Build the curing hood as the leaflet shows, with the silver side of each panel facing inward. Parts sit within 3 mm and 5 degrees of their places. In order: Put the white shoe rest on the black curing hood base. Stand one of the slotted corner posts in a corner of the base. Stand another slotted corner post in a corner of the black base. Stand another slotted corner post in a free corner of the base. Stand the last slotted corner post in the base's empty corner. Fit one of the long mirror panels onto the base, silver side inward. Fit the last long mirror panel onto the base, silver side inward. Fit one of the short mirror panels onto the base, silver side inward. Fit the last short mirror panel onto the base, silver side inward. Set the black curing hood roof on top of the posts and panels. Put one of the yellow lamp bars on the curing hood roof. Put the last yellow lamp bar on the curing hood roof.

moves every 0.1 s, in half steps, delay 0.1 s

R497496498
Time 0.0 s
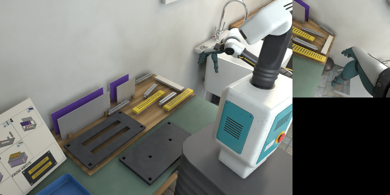C536 R594670557500600500437500578096t515488623i521606624m504606625r487607622l472604602e670655497

B495499500
B482497500
B467495500
B457493500
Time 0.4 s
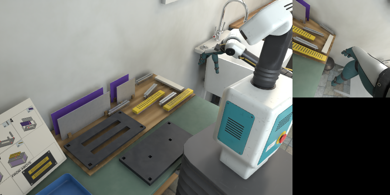C536 R596670555500600499437501578096t515488623i521606624m504606625r487607622l472604602e673655495

R512492488 B453492500
B457493500
B470495500
B487497500
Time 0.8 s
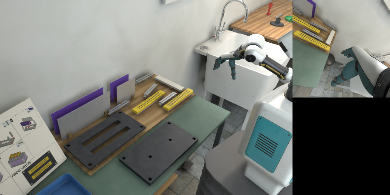C536 R614669539499600500437499578096t515488623i521606624m504606625r487607622l472604602e688654482

B498498502
B501496506
B499493510
B496489514
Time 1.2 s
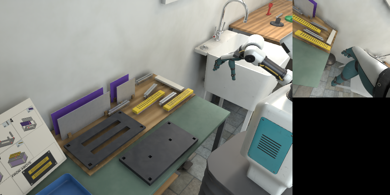C536 R611670541500600499436500577096t515488623i521606624m504606625r487607622l472604602e688657481

B493485519
B492482524
B491479528
B491476531
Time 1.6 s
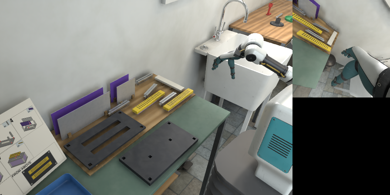C536 R611669542500600500432500574096t515488623i521606624m504606625r487607622l472604602e692654488

B490473535
B489471538
B488468541
B488466544
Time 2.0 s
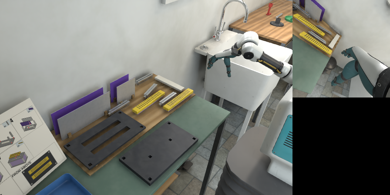C536 R606670546500600500424500565096t515488623i521606624m504606625r487607622l472604602e692655500

B487464547
B486462550
B486461551
B486460552
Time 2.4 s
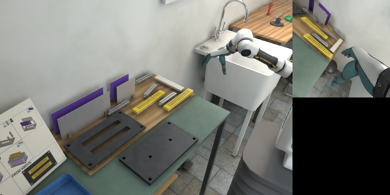C536 R600670549500600500416500555096t515488623i521606624m504606625r487607622l472604602e691655516

B486459554
B485458555
B485457555
B485457556
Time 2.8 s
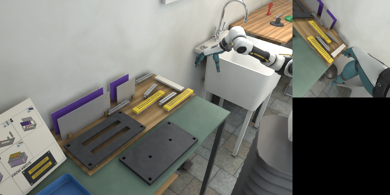C536 R591670553500600500408500538096t515488623i521606624m504606625r487607622l472604602e688655535

B485457556
B485458555
B485459553
B485460552
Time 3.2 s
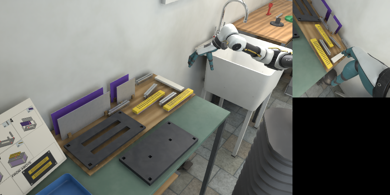C536 R583670555500600500402500522096t515488623i521606624m504606625r487607622l472604602e681655553

B486461550
B487462549
B487465546
B488467543
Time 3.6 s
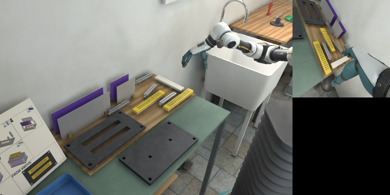C536 R575669555500600500400500507096t515488623i521606624m504606625r487607622l472604602e671655569

B489469540
B489472537
B490474534
B491477530
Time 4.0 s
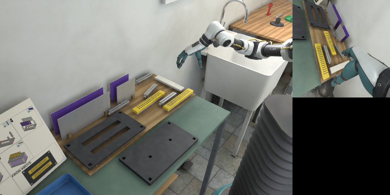C536 R569670555500600500400500496096t515488623i521606624m504606625r487607622l472604602e663655580

B492480527
B494483522
B495486518
B496490513
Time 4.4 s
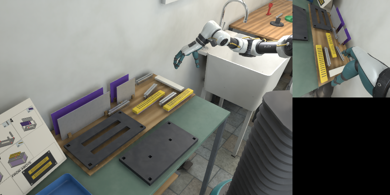C536 R565669554500600500401500487096t515488623i521606624m504606625r487607622l472604602e656655587

B497494509
B499497505
hold
hold
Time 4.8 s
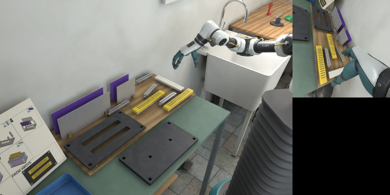C536 R564669554500600500401500485096t515488623i521606624m504606625r487607622l472604602e653655590

hold
hold
hold
hold
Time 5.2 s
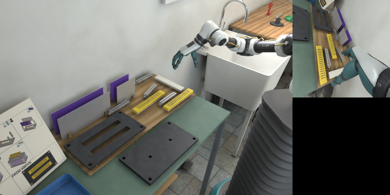C536 R563670554500600500401500485096t515488623i521606624m504606625r487607622l472604602e653655590

hold
R499498497t500501500i500499500m500499500r500499500l500499500
R496504502500494500500t500512501i500488501m500488500r500488500l500491505
R491514511500488500500t500511501i500487501l500492504
R483526525500480500500t500515501i500486501m500488500r500489500
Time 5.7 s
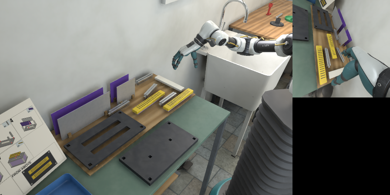C536 R563670554500600500401500483096t515491624i521602625m504604625r487604622l472602603e654654591

R477540535500472500500t500513500i500488500m500488500r500488500l501490504
R470550543500466500500t500513500i500489500m500488500r500488500l500489502
R467554548500462500500t500504500i500499500m500499500r500493500l500495501
R467556548500460500500t501518499i500492500m500496500r500495500l500495500
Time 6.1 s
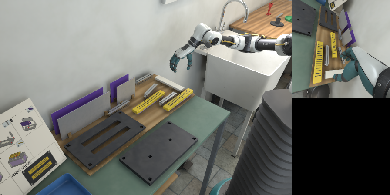C536 R559679562501600500407501464063t515508624i521584626m504587625r488587622l473588609e655653592

R469554549502462501500t500505500i500497500
R470554547501462503500t501520497i500488499m500492499l500498500
R473554546501462503500t500498500i500499500m500498500
R478548538502468501500t500492500i500503500m500499500
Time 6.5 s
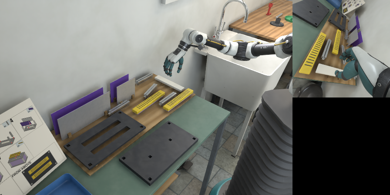C536 R552690571501600500418500442048t515519624i521580626m504584625r488583622l473584609e647660584

R484540528502476501500
R491526515502486501500
R499512506502494501500
hold
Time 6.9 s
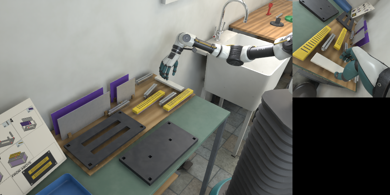C536 R547701579500600499433500426054t515513624i521581626m504582625r488582622l473584609e637663576

R504498498
hold
hold
hold
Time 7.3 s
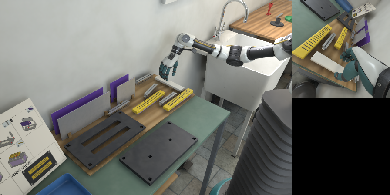C536 R547702579500600500434500425054t515512624i521581626m504582625r488582622l473584609e637663576

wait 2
R504492498
hold
R505494499
hold
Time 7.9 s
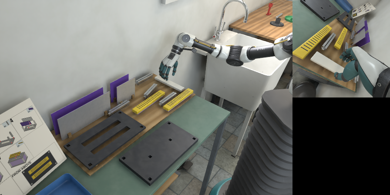C536 R547701579500600500434500425054t515512624i521581626m504582625r488582622l473584609e637663576

hold
hold
R502502497
R502512497
R504524498
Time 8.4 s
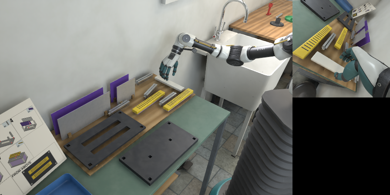C536 R547702579500600500433500425054t515512624i521581626m504582625r488582622l473584609e637663576

R503532499500498500500
R503534499
R504528498
R504518498
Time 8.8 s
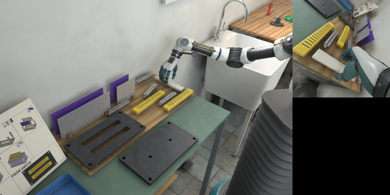C536 R548709579500600500434500425054t515512624i521581626m504582625r488582622l473584609e637665574

R503508499
R503500499
hold
hold
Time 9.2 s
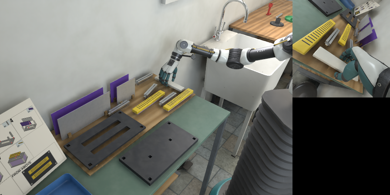C536 R548712579500600500434500425054t515512624i521581626m504582625r488582622l473584609e637666573

Rt500506500i500495500m500495500r500495500l500495500
hold
Ri500495500m500495500r500495500
Rt500504500i500495500m500495500r500495500l500496500
Rt500503500i500495500m500495500r500495500l500495500
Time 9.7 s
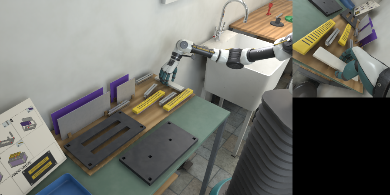C536 R548712580500600500434500425045t515517624i521577626m504577625r488578622l472579609e637666573

Rt500503500i500495500m500495500r500495500
Rt499503500i500494500m500495500r500495500l500496500
Rt500499500i500499500m500498500r500494500l500495500
Rt500505499i500498499l500495500
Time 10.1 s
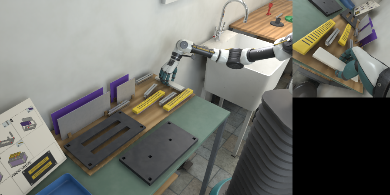C536 R548712579500600500434500425038t515519624i521572626m504572625r488572622l472574609e637666573

Rt501511498i500496499m500499499r500498499
Rt501516497i500493498m500498499r500498499
hold
R502492497t500514498i500491499m500496499r500498500l500498500
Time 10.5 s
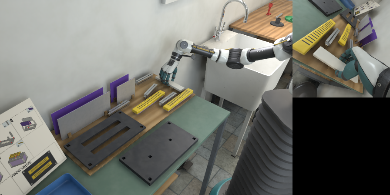C536 R548712580500600500434500425037t516520624i521571625m504571625r487570622l472569609e637666573

R502484497
R502474497501502498500
R502462497501504498500i499492498
R501458494501508498500
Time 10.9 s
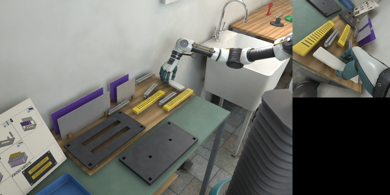C536 R548709579501600500433501425036t516520624i521571626m504571625r487570622l472568609e637665574

R499462490502516497500
R498474487503526495500
R496482486504534493500
R496488484502536492500
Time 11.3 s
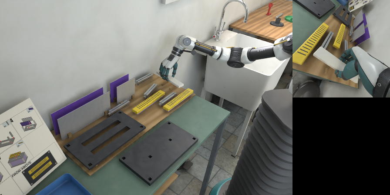C536 R547703578504600501423504436036t516520624i520571626m504571625r487570622l472567609e638665575

R494490483502536492500
R494490483505538491500t499514497i500492498r501497499
R494488483505538491500
R494488483503538490500
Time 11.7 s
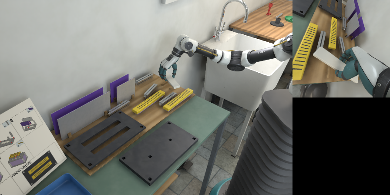C536 R546701574511599502409511460036t516520624i521571625m504571625r488570622l472567609e638668572

R493490484502538492500
R493490484504536493500
R496490484505536491500
R496488484505538491500
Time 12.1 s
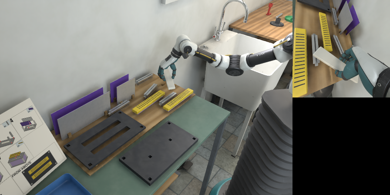C536 R544700571518598500402517487036t516520624i521571625m504571625r488570622l472567609e635672565

R494488483505536491500
R494490483505536491500
R495490485503538490500
R495490485502538492500
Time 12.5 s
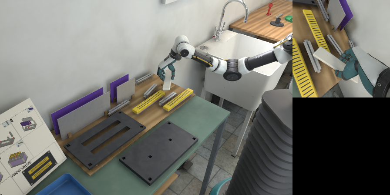C536 R543698568524597497404524516036t516520624i521571625m504571625r488570622l472567609e629674556

R496490484504536493500
R498490485505534491500
R496488486505532491500
R495490488504526493500
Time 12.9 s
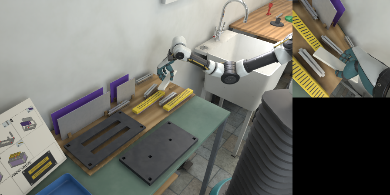C536 R541697565529596492413529541036t516520624i521571625m504571625r488570622l472567609e623673547

R498492492502518497500
R500494496501510498500
hold
hold
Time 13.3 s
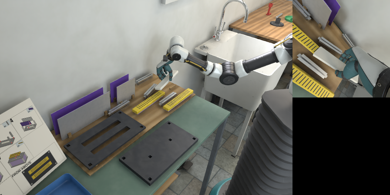C536 R541696564530595490420531551036t516520624i521571625m504571625r488570622l472567609e619672543

hold
B500500501
B499502508
B498505521
Rt498514497r500498499 B497509535
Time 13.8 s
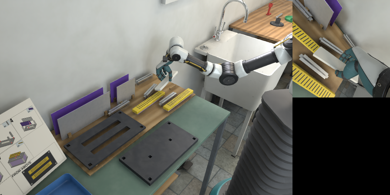C536 R540696562530595490419531550036t516520624i521571625m504571625r488570622l472567609e619672542

B496512548
B495514558
B494516566
Rr500499500 B494517572
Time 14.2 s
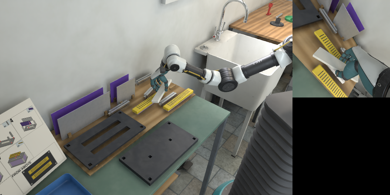C536 R531696531531595495412531537036t514520624i521571625m504571625r488570621l472567609e613672527

R504496500 B494516571
B494516569
B494515564
B495513556
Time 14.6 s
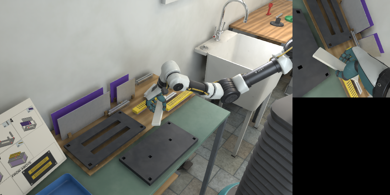C536 R527696490532595502406531517036t514520624i521571625m504571625r487571622l472567609e608672503

Rt501514497r500498499 B496511544
B497507529
B499504515
hold
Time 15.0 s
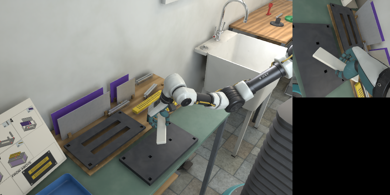C536 R529696466531595506405531506036t515521624i521571625m504571625r487571621l472567609e607672487

hold
hold
hold
hold
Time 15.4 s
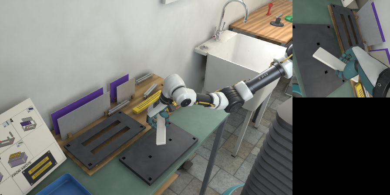C536 R528696466531595506405531506036t515521624i521571625m504571625r487571621l472567609e607672486

hold
hold
hold
R504496498501504503500
R504498493500508504500
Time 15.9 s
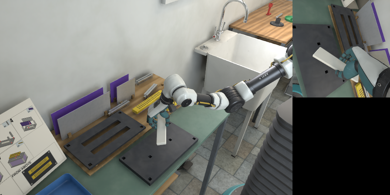C536 R528696466531595506405531506036t515521624i521571625m504571625r487571621l472567609e607672486

R504502489500514507500
R505504484501522510500
R506506478502528513500t502514497r500499500
R504506477501530514500
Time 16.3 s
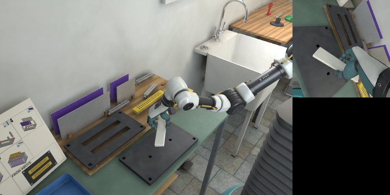C536 R529697464527596503405526516036t515521624i521571625m504571625r487571621l472567609e609674484

R505506475500530516500
R505506475500532516500
R504508477502532515500
R504508477502532515500
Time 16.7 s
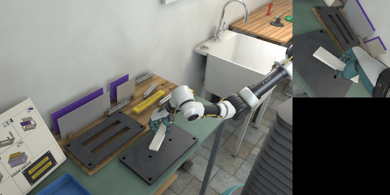C536 R529699459516599498409515538036t516521624i521571625m504571625r487571621l472567609e614676478

R505508475500530516500
R506510478501528514500
R506516482500524512500
R505518484499518509500
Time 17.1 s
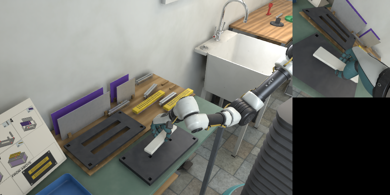C536 R529702454505600497419505558036t516521624i521571625m504571625r487571621l472567609e617678471

R505520491500510504500
R502518497501506503500
R502512501t500514497
R503504499
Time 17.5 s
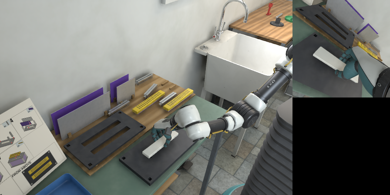C536 R529707452500600497425502566036t516521624i521571625m504571625r487571621l472567609e619678469

hold
hold
hold
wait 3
R503496499501498498500
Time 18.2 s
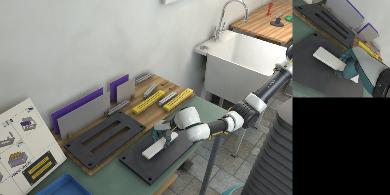C536 R529708451500600497425502566036t516521624i521571625m504571625r487571621l472567609e619679469

R503500499503496499500
R502502501
R504506500
R504508500
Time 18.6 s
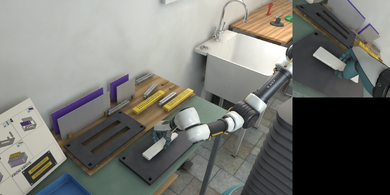C536 R529709452500600498423501564036t516521624i521571625m504571625r487571621l472567609e620679469

R503510499
R503510499
R503506499
R503504499t499514497
